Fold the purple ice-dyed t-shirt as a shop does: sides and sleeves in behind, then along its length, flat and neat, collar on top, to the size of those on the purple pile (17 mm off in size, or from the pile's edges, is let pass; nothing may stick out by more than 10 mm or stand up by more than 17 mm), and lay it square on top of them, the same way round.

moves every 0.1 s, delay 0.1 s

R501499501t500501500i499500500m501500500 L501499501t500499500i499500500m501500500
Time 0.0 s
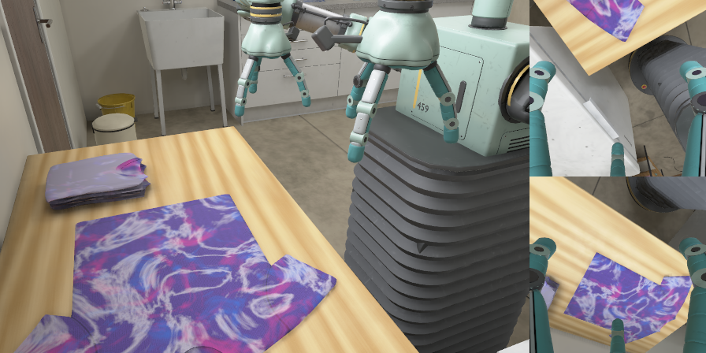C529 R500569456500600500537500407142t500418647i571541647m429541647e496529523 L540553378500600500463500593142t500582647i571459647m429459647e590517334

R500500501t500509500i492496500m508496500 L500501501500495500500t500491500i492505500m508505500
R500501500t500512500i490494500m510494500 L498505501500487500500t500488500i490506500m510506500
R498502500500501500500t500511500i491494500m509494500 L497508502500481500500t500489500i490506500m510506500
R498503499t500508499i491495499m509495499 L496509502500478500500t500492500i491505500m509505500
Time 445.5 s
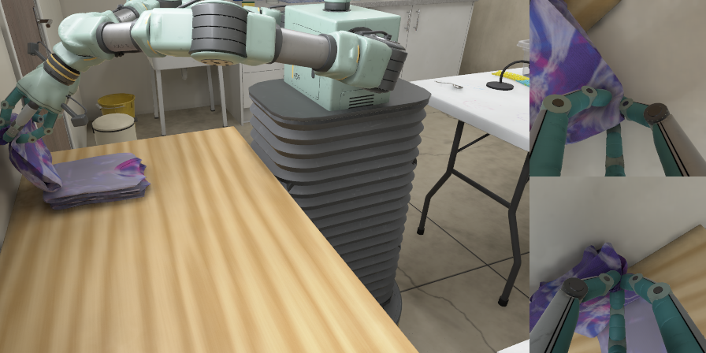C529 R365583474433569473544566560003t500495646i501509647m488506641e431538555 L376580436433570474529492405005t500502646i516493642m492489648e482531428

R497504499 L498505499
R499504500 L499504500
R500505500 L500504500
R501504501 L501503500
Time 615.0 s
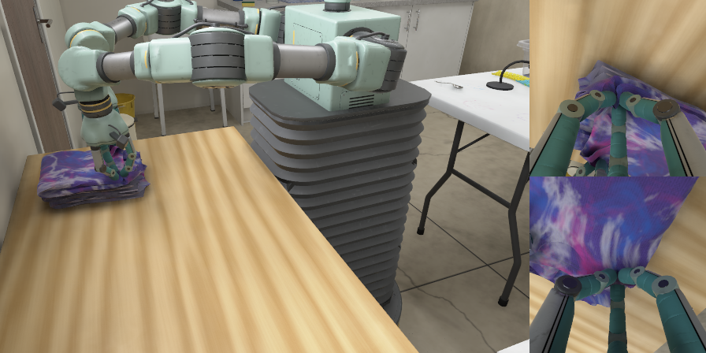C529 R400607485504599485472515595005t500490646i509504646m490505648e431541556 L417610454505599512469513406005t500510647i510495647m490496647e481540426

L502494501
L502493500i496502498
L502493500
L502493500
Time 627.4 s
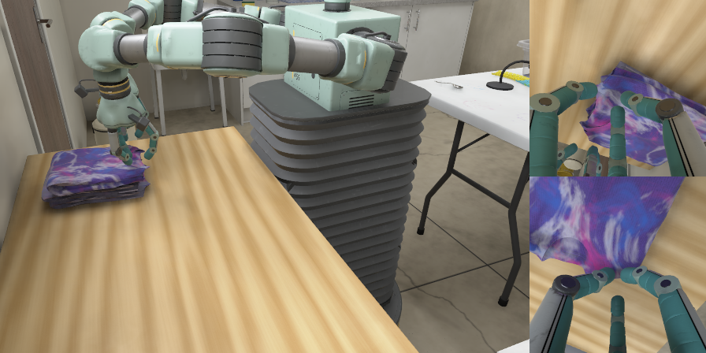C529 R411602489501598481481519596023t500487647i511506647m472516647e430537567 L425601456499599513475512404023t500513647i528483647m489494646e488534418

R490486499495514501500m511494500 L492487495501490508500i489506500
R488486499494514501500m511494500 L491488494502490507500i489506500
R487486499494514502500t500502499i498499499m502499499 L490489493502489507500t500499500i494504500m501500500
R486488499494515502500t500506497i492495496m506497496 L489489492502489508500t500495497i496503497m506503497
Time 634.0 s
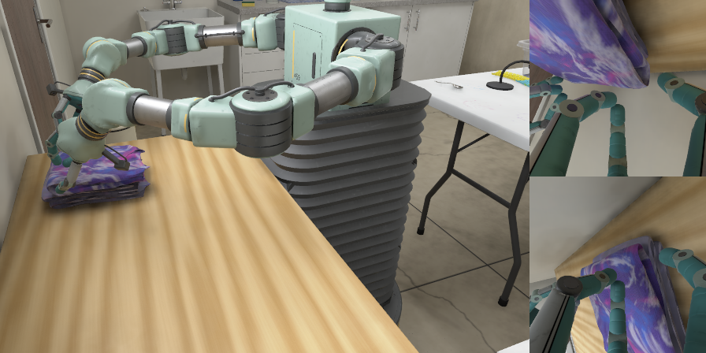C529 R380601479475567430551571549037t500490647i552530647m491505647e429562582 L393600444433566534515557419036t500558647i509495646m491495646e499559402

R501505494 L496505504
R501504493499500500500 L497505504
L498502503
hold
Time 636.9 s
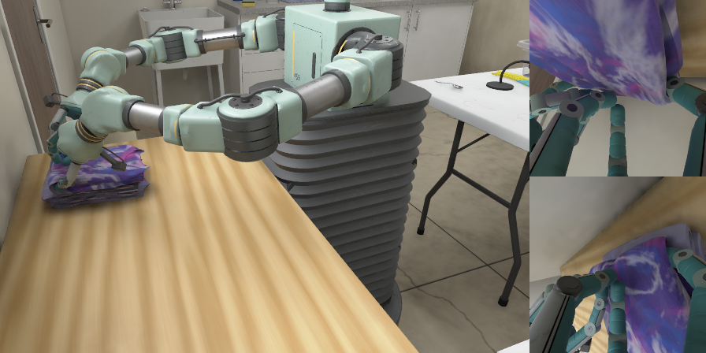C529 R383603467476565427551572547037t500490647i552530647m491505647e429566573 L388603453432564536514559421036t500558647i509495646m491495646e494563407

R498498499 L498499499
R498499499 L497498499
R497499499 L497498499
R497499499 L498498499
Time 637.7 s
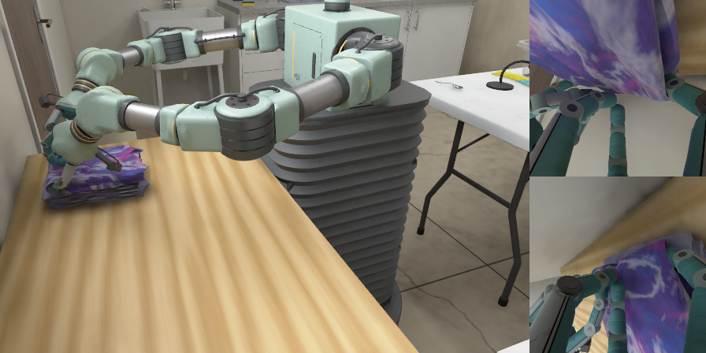C529 R380604466476565427551572547037t500490647i552530647m491505647e429566571 L386603452433564536514559421036t500558647i509495646m491495646e493563409

R497498499 L498499500
R497498499 L498498500
R498499499 L498498499
R498499499 L498499499
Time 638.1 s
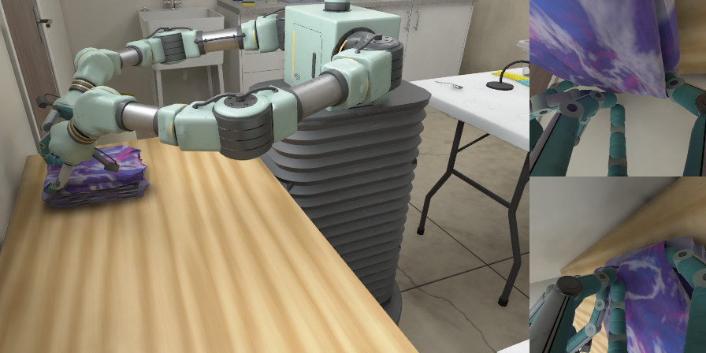C529 R379603465476565427551572547037t500490647i552530647m491505647e429566569 L384603452433564536514559421036t500558647i509495646m491495646e492564409

hold
L500499500
hold
hold
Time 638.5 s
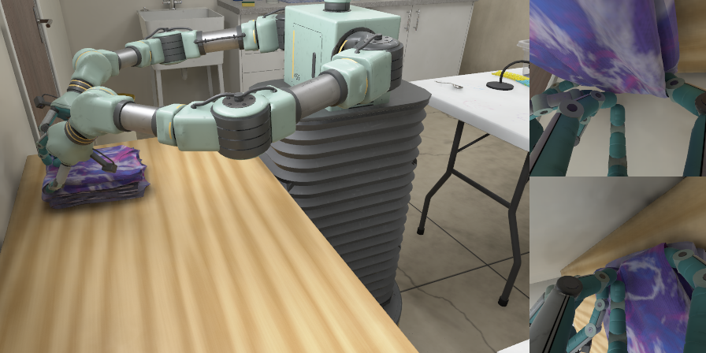C529 R378604465476565427551572547037t500490647i552530647m491505647e429566568 L383604452433564536514559421036t500558647i509495646m491495646e491564410

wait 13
R501498502 L502498499
R500498505 L503499497
R499498507 L504499495
R499499507 L504499494
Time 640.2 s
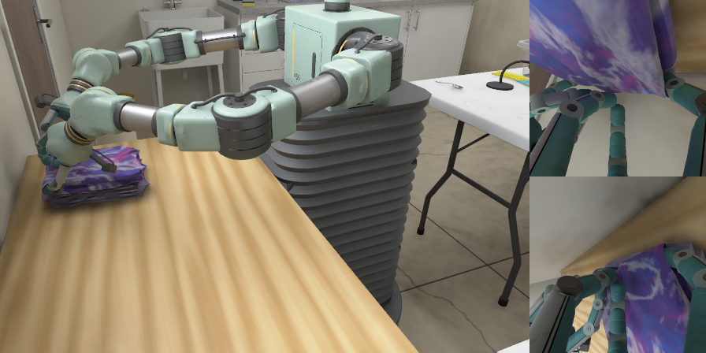C529 R378603466476565427551572547037t500490647i552530647m491505647e429566569 L384603451432564536514559421036t500558647i509495646m491495646e492564410

R499499507 L504498494
R499499507 L504498494
R499499507 L504499495
R499499507 L504499495
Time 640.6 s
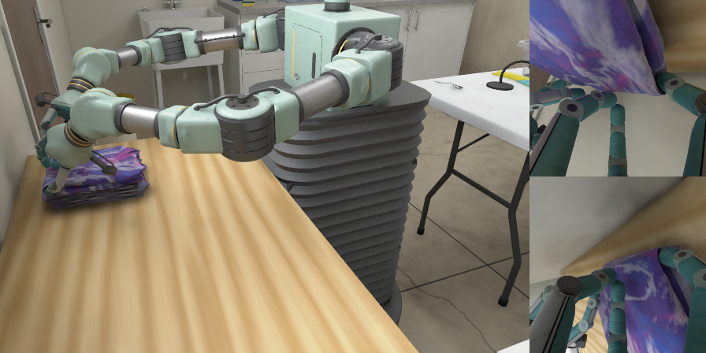C529 R377603468476564427551572547037t500490647i552530647m491505647e429566571 L385603448432564536514559421036t500558647i509495646m491495646e493564409

R499499507 L504499494
R498498507 L504498494
R499498507 L504498494
R499498507 L504498495
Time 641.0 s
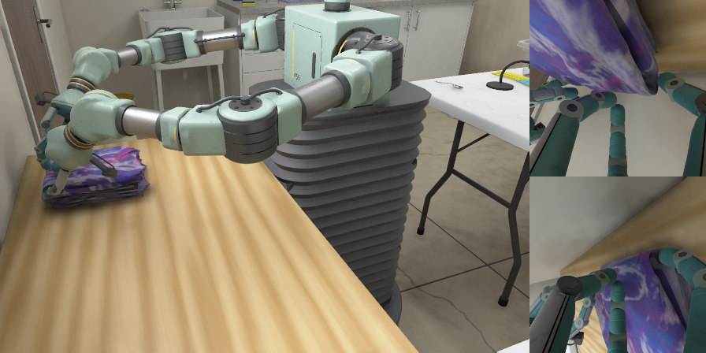C529 R376604470476565427551572547037t500490647i552530647m491505647e429566572 L385604446432564536514559421036t500558647i509495646m491495646e494564407

R499499507 L504499494
R499499507 L504499495
R498499507 L504499494
R499499507 L503498495
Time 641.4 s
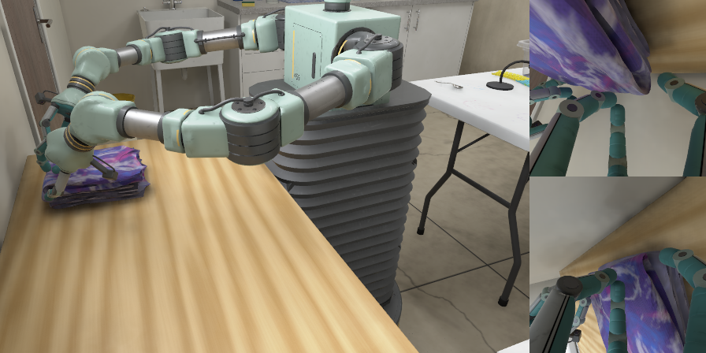C529 R375604473476565427551572547037t500490647i552530647m491505647e429566574 L386604444433564536514559421036t500558647i509495646m491495646e495564406

R500499505 L503498496
R501498503
hold
hold
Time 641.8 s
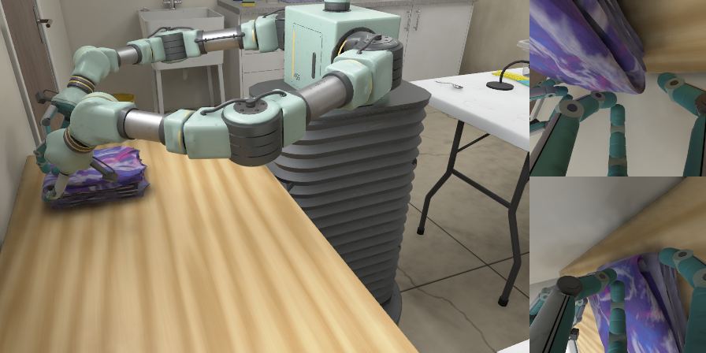C529 R374604474476565427551572547037t500490647i552530647m491505647e429566575 L387604443432564536514559421036t500558647i509495646m491495646e496564405

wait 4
R502498500
hold
hold
R501495501 L502495500
R501492502 L502492499
R500488503 L502488498
R501487503 L502487498
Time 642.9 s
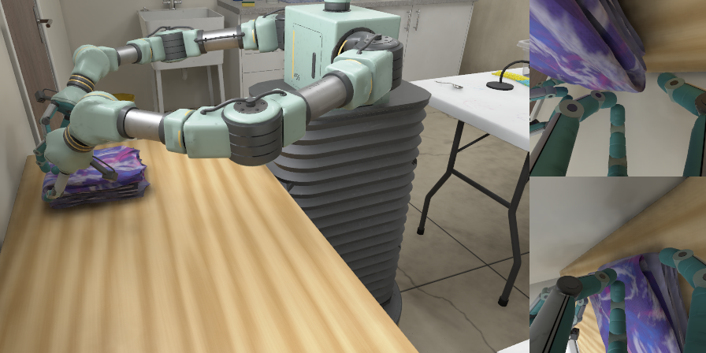C529 R374603474476565427551572547037t500490647i552530647m491505647e429566575 L387603442432564536514559421036t500558647i509495646m491495646e496564405

R501486502 L502487499
R501487502 L502487500
R502488500 L502487501
R502489499 L501489502
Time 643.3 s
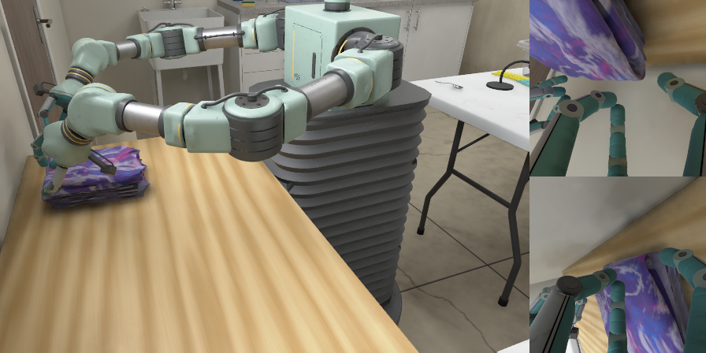C529 R374599475476564427551572547037t500490647i552530647m491505647e429563576 L387599442432564536514559421036t500558647i509495646m491495646e496562405

L501492503
R502495499
hold
hold
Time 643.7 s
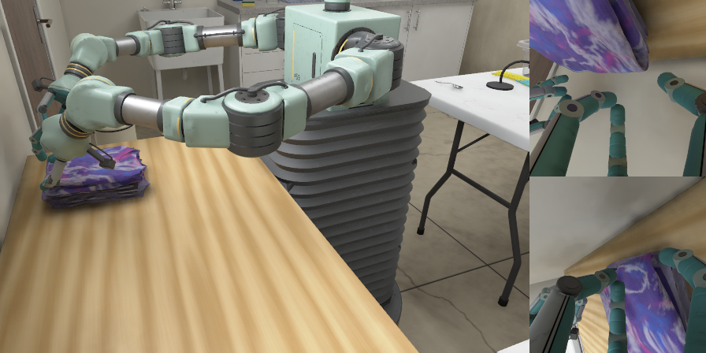C529 R374596475476565427551572547037t500490647i552530647m491505647e429562576 L387596442432564536514559421036t500558647i509495646m491495646e496560405

hold
R503497498505501501500t500498500i493496500m498501500 L500497504496500497500t500490500i501499500m498499500e492488508
R504496495509502501500i490494500 L499496507492499495500t500486500e486481513
R506494491512503501500t500499500i490494500 L498494511489498493500
R506496490513503501500i490494500 L498496511489497493500t500488499
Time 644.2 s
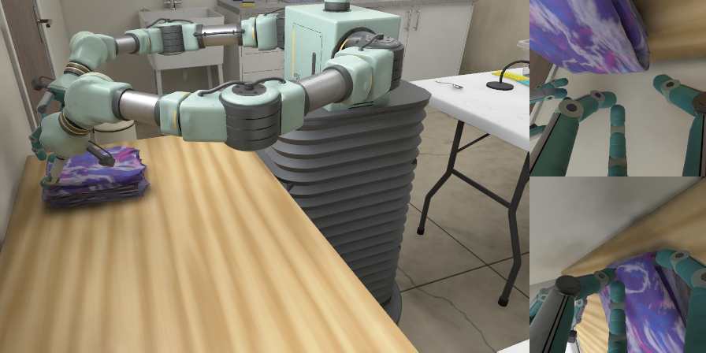C529 R375596474475568431551570550035t500489647i547527647m490506647e429559574 L387596443434567534515556418032t500550647i509495646m490494646e494557406

R507497488512503502500i490494500 L497497513490498493500t500488500
R507499488512502502500i489494500 L497499513490498493500t500488500
R507499489510502501500i489494500 L498499512491498493500t500488500
R506499491509502501500i489494500 L498499511492498494500t500488500
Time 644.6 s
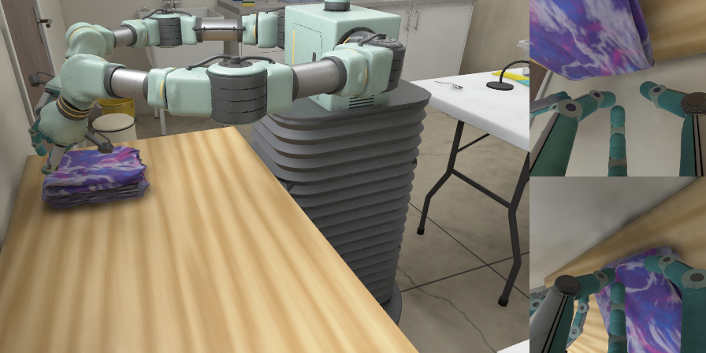C529 R376595470472577442552563558027t500488647i535520647m490506647e429552566 L385596447440576523522544413023t500535647i510494646m490494646e489550413

R505499495i489494500 L499499507t500488500
Ri489494500 Lt500488500
R502499500501500500500i489493500 L502499501t500488500
Ri488493500 Lt500496498i494504497m507504497
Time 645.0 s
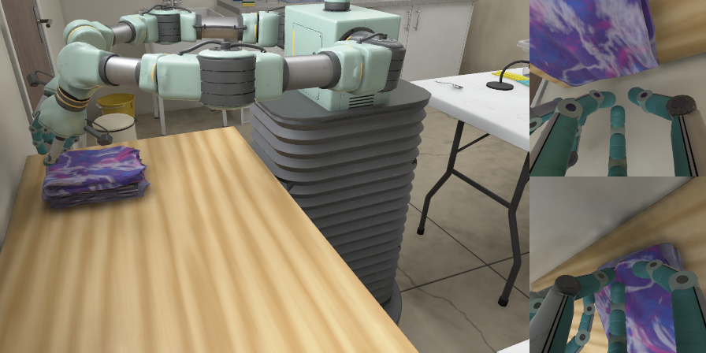C529 R378596468470581449552559562017t500488647i523513647m490506647e429549560 L384596449444581517526536410013t500521647i510494646m490494646e485546418

Rt500502499i497498498m503498498 Lt500497500i501500500m501500500
Rt500500499i496498499m500500499 Lt500496498i495503497m505503497
R501500501t500499500i496498500 L501500499t500498501i503498501m497498501
R500503502m499501501 L502502498t500498499i497501499m503502499
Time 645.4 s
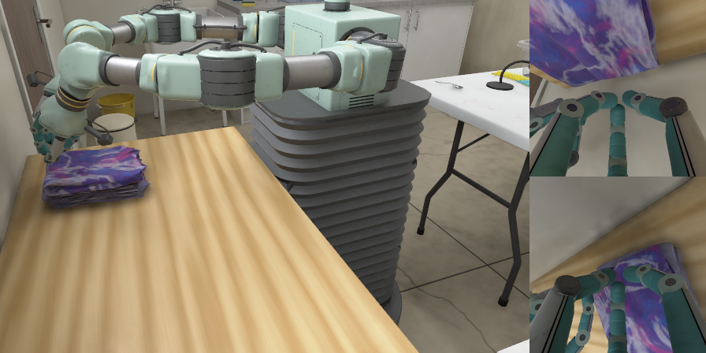C529 R378596468470581449552558562009t500489646i514508646m491505646e429549560 L385596450444581517525536410005t500514646i508496645m492496645e485546418

R499505503i497498500 L502505496t500493496i490505494m510506494
R498506504 L503506496t500498499i499501499m501501499
R498506504 L502507495t500495498i494503496m506503496
R499507504 L503507495t500500501i500499500m500499500
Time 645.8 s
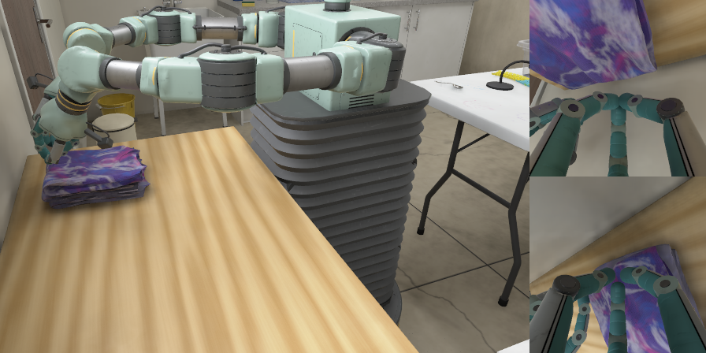C529 R377598468470581449552558562008t500488647i510506647m490506647e429550560 L385598448444581517525536410000t500510644i506497644m494498644e486547417

R499508504 L503507495t500499500i497501499m503501499
R499508504 L503508495t500501500i499500500m501499500
R499508504 L502508496t500502502i503497502m497497502
R499508503 L502509497
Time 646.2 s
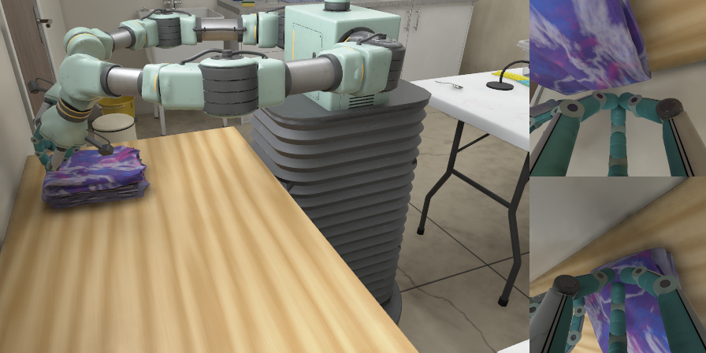C529 R376601470470581449552558562008t500488647i510506647m490506647e429552561 L385601446444581517525536410001t500510645i507497645m493497645e486549416

R500509503 L502508498
R500509502 L502508498
R501509502 L502508499
R501508501 L502508500
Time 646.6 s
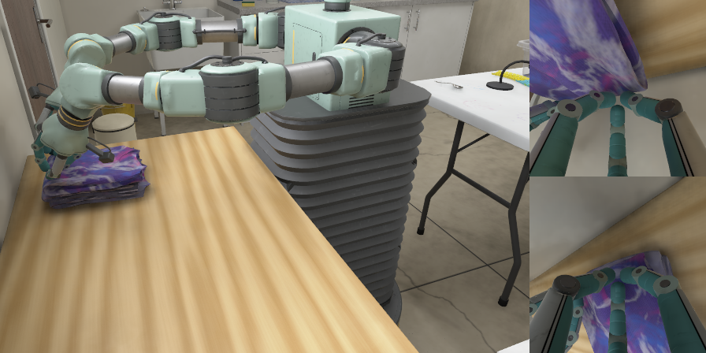C529 R375604470470581449552558562008t500488647i510506647m490506647e429554561 L385604445444581517525536410007t500512647i509494646m490494646e487551415

R502507501 L502508500
R502506501 L502507501
R502506501 L501506501
R502505501 L501505501
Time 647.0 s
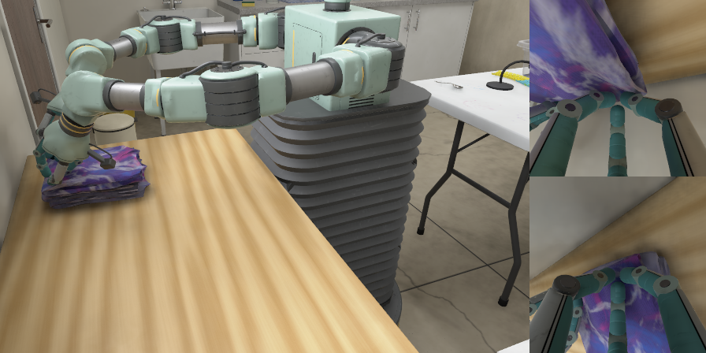C529 R375607471470581449552558562008t500488647i510506647m490506647e429556562 L386607445444581517525536410007t500512647i510494646m490494646e487553415

R501503501
hold
L502499501
R502499500i500501500
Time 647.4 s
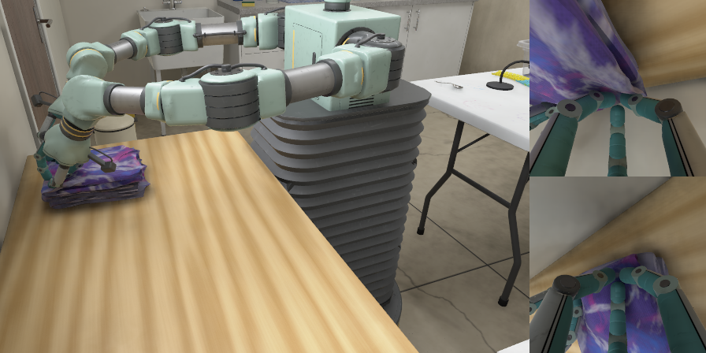C529 R375609471470581449552558562007t500488647i510505646m490506647e429557562 L385609445444581517525536410007t500512647i510494646m490494646e487554415

hold
hold
Lt500499499
hold
Ri501501501
hold
hold
hold
hold
Lt500501501
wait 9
Ri500501500
hold
hold
hold
hold
Lt500500499
hold
hold
hold
Lt500500501
Ri501501501
hold
R502500500 L501501500
R501502501 L501502500
L502502500
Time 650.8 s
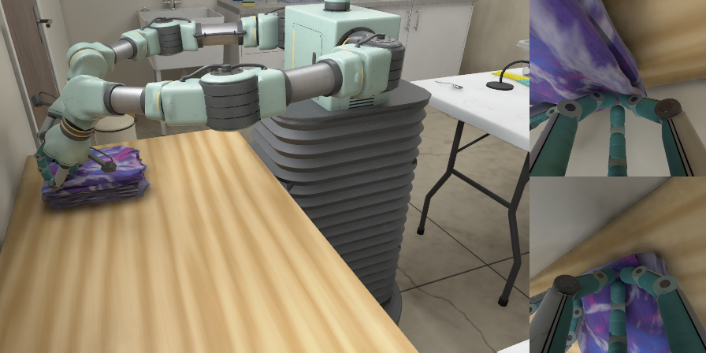C529 R375609471470581449552558562008t500488647i510506647m490506647e429557562 L385609445444581517525536410006t500511647i509494646m490494646e487554415

R500501503
R500499504i500501500 L502500499t500501500i501501500
R500499505 L502500499
R500499505 L502499499
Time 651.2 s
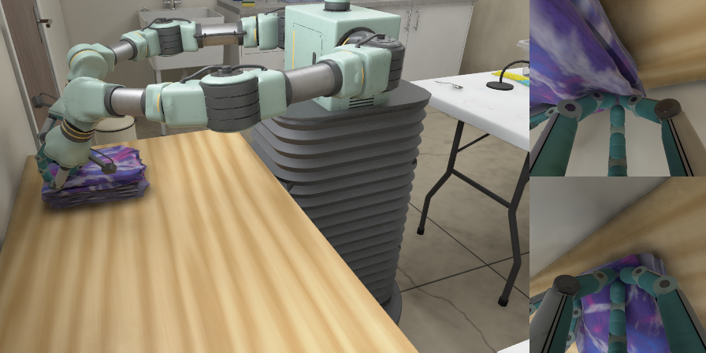C529 R375610471470581449552558562008t500488647i510506647m490506647e429558562 L386610445444581517525536410006t500511646i509494646m490494646e487555415

R500499505 L502499499
R500499504 L502499499t500502501i501501501
R500499504 L502499498
Ri501501501 Li501501501
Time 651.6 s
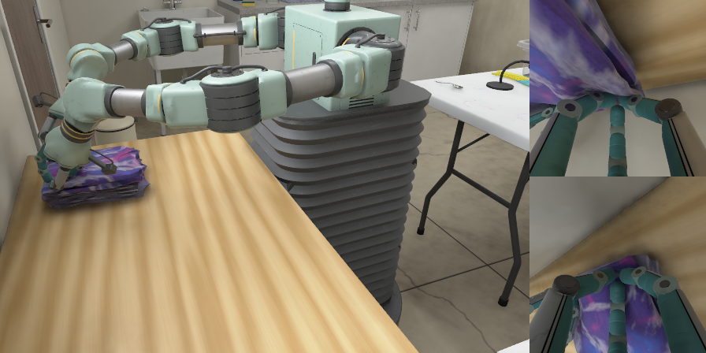C529 R374610473470581449552558562007t500488647i510506646m490506647e429558563 L386610444444581517525536410006t500511646i510494646m490494646e487555415

Lt500502501
Li501501500
Lt500502501
hold
Rm500501500 Lt500502501
Ri502501500
Li502501500
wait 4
Ri501500501m500502500
Li501502499
hold
hold
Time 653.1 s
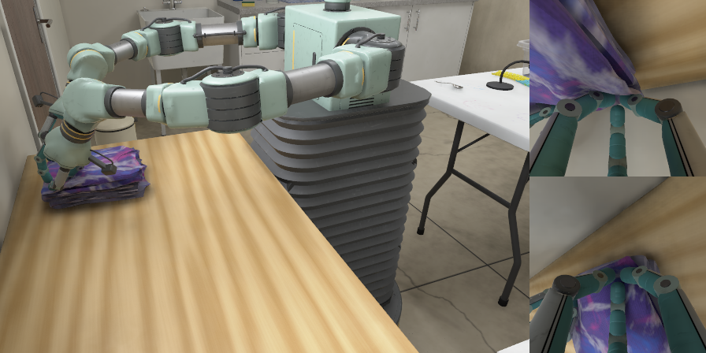C529 R374610473470581449552558562008t500488647i511506647m490506646e429558564 L386610444444581517525536410007t500512647i510495646m490494646e487555415

Li501501500
Ri500500501 Li501501501
Li501500501
hold
Lt500502500
Ri501501500m501501500
Li500500501
Lt500502501
Ri501501500
Rm500500501
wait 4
Lt500501501
Rm500501500 Li501499500
hold
hold
L502500501
R501501501 L502501501
R501502501 L501502501
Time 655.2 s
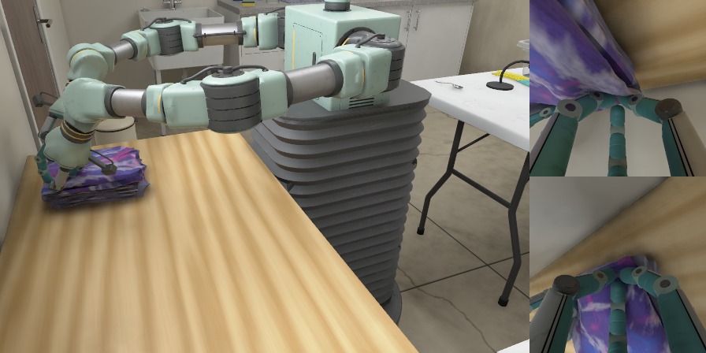C529 R374610473470581449552558562008t500488647i510506647m490506647e429558564 L386610444444581517525536410007t500512647i510494647m490494646e487555415

R501503501m499501500 L501503500
R501503500i501501500 L501503501
R501503500 L501504501i502500500
R501503500
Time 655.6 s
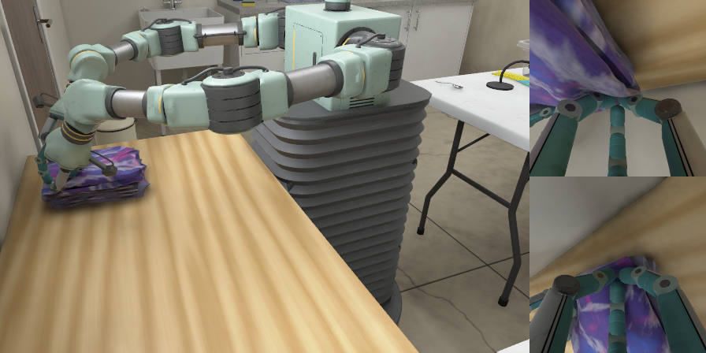C529 R374611473470581449552558562007t500488647i510505646m490505646e429558564 L386610444443581517525536410006t500511646i509494646m490494646e487556415

hold
Lt500503502i502501501
Ri501503502m500503501
Lt500504502
Li502501501
Rm499504501
Ri502504502
Lt500505501i503502501
hold
Rm500504501 Lt500505502
hold
Ri502504502 Li503501502
hold
R501500500m500504502 L501501501
R501497500i503504502 L501498501
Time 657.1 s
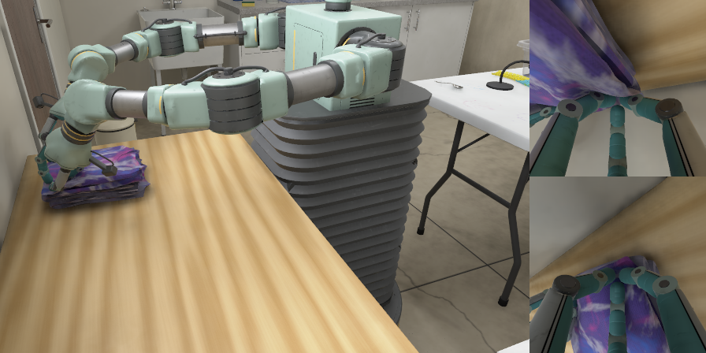C529 R374611473470581449552559562007t500488647i510505647m490505646e429559563 L386610444443581517525536410006t500512646i510494647m490494646e487556415

R501493500 L501494501
R501490500m500504501 L501491501t500504502
R501488500i502503501 L501488501
R502486501m499501500 L501486501t500502501i502499500
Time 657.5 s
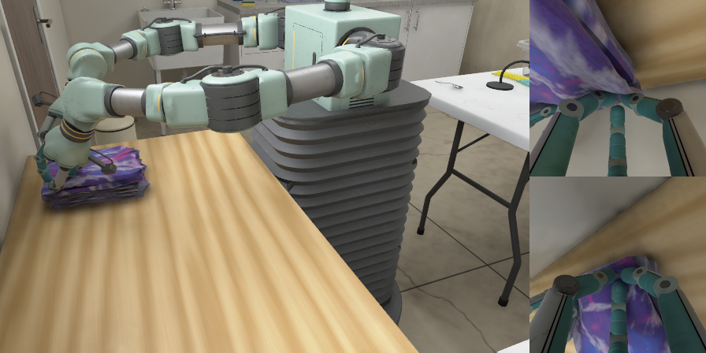C529 R374609473470581449553558562009t500488647i511508648m490508648e429557563 L386609444444581517526536410008t500514648i511495647m490494646e487555415

R502485501i499498499m499498499 L502484500499501500500t500499500i500499499
R502484502501500500500m500497499 L503484500498502500500t500497499i498499499
R502488501i498497499m500497499 L503488500t500497498
Ri499498499
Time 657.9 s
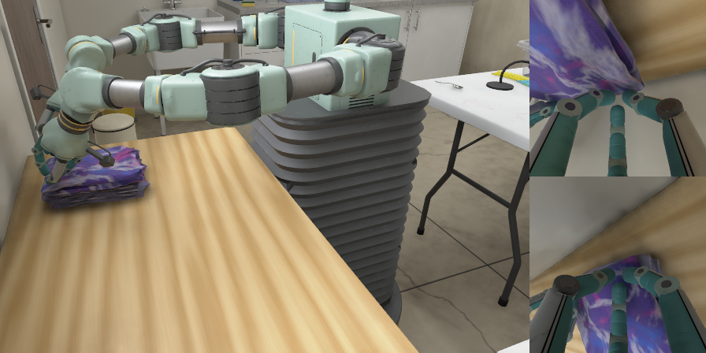C529 R374605473470581449553558562010t500488647i511508648m490507647e429555564 L386605444444581516525535410009t500514648i512495647m490494646e487552415

Lt500499499
hold
hold
R503492503502501501500t500497500i503502500m497502500 L503491500498505500500t500503500i503498500m496498500
R504485504504502502500t500488500i510506500m490506500 L505484499495510499500t500512500i510494500m489494500
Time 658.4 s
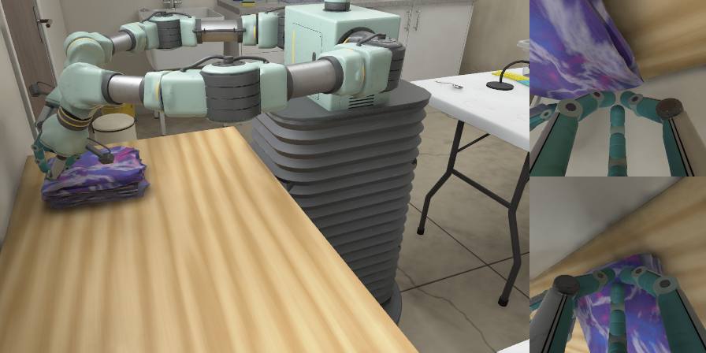C529 R374604473471581450553557563008t500488647i510506647m490506647e429554563 L386604444444581516524535409007t500512646i510494647m490494646e487551415

R505481506505502502500t500481500i517510500m483510500 L507479497493513499500t500520500i517490500m482490500
R506483507506501501500t500475500i522513500m478513500 L509482497492513498500t500525500i522487500m478487500
R507485508506501501500t500474500i525514500m476514500 L510485497492513498500t500526500i524486500m476486500
R507486509506501501500t500473500i525515500m475514500 L510486497492513498500t500526500i525485500m475486500
